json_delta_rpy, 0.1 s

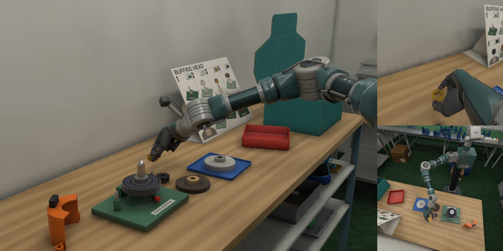R 720 -364 62, 48 31 -82, 53 -85 -1, 17, tips 15 25 124, 15 68 125, 6 45 62, -10 43 56, -22 42 51. Base. Camera 160 743 538, 36 -89 -29, -93 -38 1

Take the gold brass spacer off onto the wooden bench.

{"arm": {"position": {"x": -0.7, "y": -0.3, "z": -8.8}, "grip": 0.02}}
